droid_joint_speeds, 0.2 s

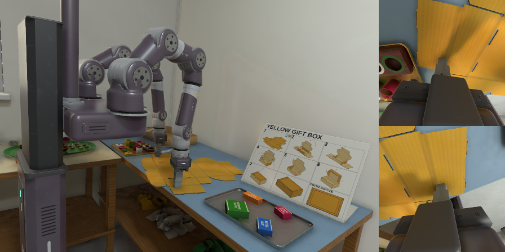R joints -10 44 45 102 -1 -11 30, 307 -146 15, -1 0 -100, -34 -94 0, 0. L joints 5 58 25 86 2 10 -27, 445 222 15, 2 -1 -100, -33 -94 0, 0. Torso joints 767. Base. Camera -280 -881 435, 64 75 -18, 77 -63 9

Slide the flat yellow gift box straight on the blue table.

[0.00, 0.04, 0.01, -0.03, 0.00, -0.02, 0.00, 0.95, 0.00, 0.04, 0.00, -0.03, 0.01, -0.01, -0.01, 1.00, 0.001, 0.000, 0.000, 0.00]
